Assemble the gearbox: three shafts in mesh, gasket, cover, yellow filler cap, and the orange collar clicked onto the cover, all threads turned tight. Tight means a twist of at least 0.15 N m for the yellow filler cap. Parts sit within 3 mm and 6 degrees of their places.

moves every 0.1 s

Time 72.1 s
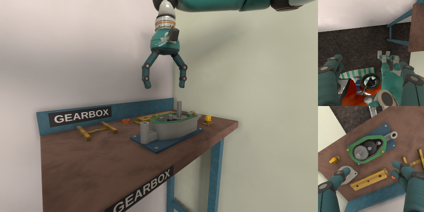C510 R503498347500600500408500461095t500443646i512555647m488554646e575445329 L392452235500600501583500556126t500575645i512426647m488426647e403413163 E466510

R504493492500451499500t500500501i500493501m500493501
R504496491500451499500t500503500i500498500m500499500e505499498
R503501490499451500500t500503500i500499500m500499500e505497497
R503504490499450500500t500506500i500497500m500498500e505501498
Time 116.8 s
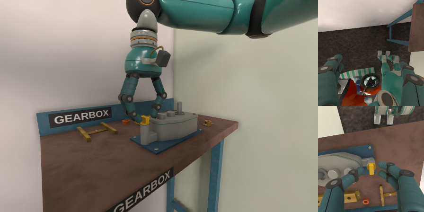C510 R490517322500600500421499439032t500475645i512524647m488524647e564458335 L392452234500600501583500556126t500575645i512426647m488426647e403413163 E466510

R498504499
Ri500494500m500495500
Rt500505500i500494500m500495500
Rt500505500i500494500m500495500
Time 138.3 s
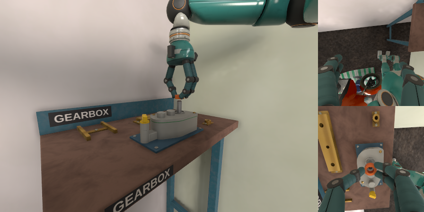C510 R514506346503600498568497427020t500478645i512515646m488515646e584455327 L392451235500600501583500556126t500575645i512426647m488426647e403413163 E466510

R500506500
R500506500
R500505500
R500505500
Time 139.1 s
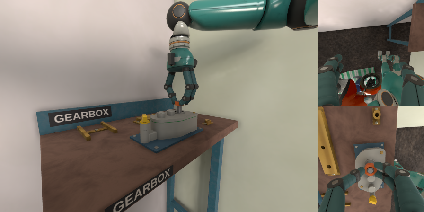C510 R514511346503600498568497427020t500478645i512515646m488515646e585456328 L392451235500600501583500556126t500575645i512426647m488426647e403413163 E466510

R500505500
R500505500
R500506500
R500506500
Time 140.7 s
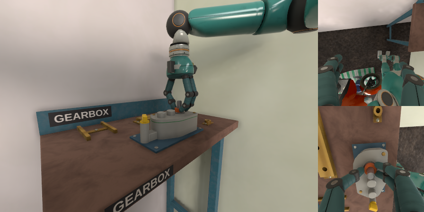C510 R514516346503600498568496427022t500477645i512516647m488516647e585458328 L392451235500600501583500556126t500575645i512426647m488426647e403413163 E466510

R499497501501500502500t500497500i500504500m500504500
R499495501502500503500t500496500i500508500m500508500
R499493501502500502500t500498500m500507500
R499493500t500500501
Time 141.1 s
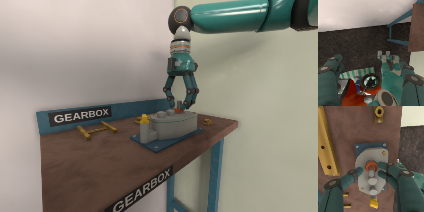C510 R514513346500600500568500427034t500473645i512524647m488524647e586457327 L392451235500600501583500556126t500575645i512426647m488426647e403413163 E466510

R500496500
Rt500501500
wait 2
Rt500505500i500495500m500495500
Rt500504500
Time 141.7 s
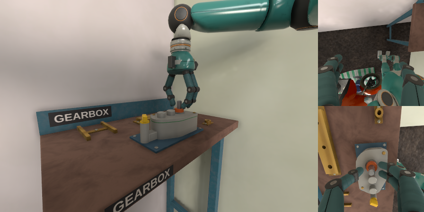C510 R514513346500600500568500427034t500474645i512525647m488525647e586457327 L392451235500600501583500556126t500575645i512426647m488426647e403413163 E466510

Rt500504500i500495500m500495500
Rt500504500i500495500m500495500
Rt500504500i500495500m500495500
Rt500504500i500495500m500495500
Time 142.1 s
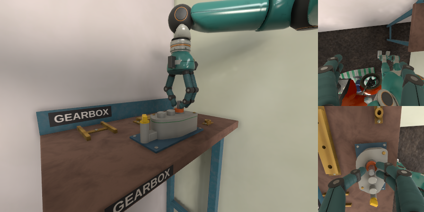C510 R514513346500600500568500427021t500480645i512518647m488518647e586457327 L392451235500600501583500556126t500575645i512426647m488426647e403413163 E466510

Rt500504500i500495500m500495500
Rt500504500i500495500m500495500
Rt500504500i500495500m500495500
Rt500504500i500495500m500495500
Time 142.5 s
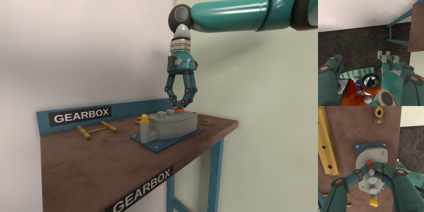C510 R514513346500600500568500427011t500485645i512512647m488513647e586457327 L392451235500600501583500556126t500575645i512426647m488426647e403413163 E466510

Rt500504500i500495500m500495500
R500501500t500499500i500494500m500499500
R500504500t500499500i500497500
R500507500t500503499i500498499m500497499
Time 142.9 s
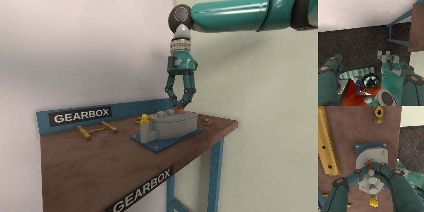C510 R514513346500600500568500427007t500485646i512508647m488511647e586457327 L392451235500600501583500556126t500575645i512426647m488426647e403413163 E466510

R500508500i500500499
R500511500
R499513501
R499514501
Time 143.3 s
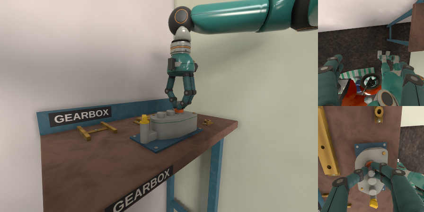C510 R514514346500600500568500426006t500486645i512508646m488510646e586457327 L392451234500600501583499556126t500575645i512426647m488426647e403413164 E466510

R499515501
R499516501
R499517501
hold
R499518501
hold
hold
R499517501
hold
hold
R499518501
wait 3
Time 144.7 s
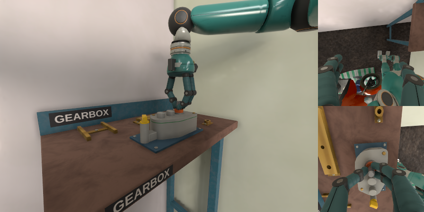C510 R514514346500600501568501427006t500486645i512508645m488510645e586457328 L392451234500600501583499556126t500575645i512426647m488426647e403413164 E466510

R500502501t500501500m500499501
Rt500499500i500499500m500499500
R500502500t500499500i500501500m500502500
R501500499t500497499i500503499m500503499
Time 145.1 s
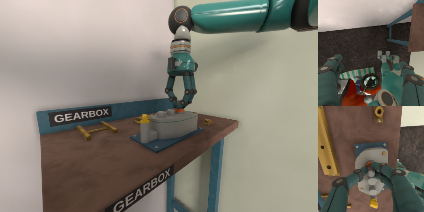C510 R514514346500600500568500427007t500485646i512508646m488510646e586457327 L392451235500600501583500556126t500575645i512426647m488426647e403413163 E466510

R500495500t500496500i500505500m500505500
R500488501t500492500i500512500m500509500
R500478501t500485500i500519501m500517501
R500471500t500480500i500525501m500523501
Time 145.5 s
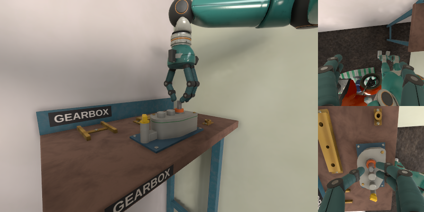C510 R514507346500600500568500427032t500474646i512522646m488523646e586456327 L392451234500600501583500556126t500575645i512426647m488426647e403413163 E466510

R500468500
R499469500499500500500
R500475501
R500483500
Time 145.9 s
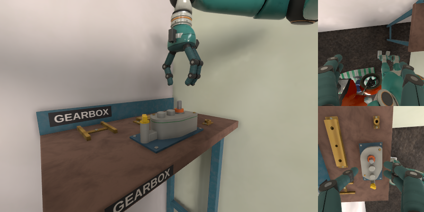C510 R514495346500600499568500427059t500461646i512537646m488537646e584453327 L392451235500600501583500556126t500575645i512426647m488426647e403413163 E466510

R500492500
Rm500501500
R500500500
hold
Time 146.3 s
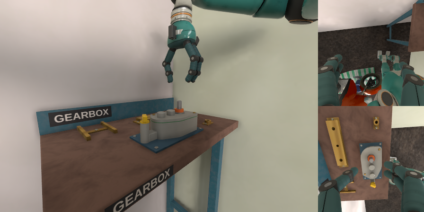C510 R514494346500600499568500427059t500461646i512537646m488538646e584453327 L392451235500600501583500556126t500575645i512426647m488426647e403413163 E466510

hold
hold
hold
hold
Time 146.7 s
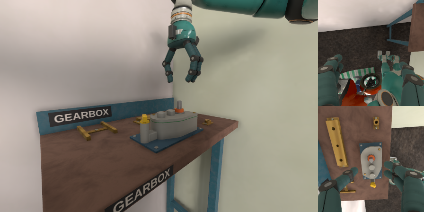C510 R514494346500600499568500427059t500461646i512537646m488538646e584453327 L392451235500600501583500556126t500575645i512426647m488426647e403413163 E466510

done
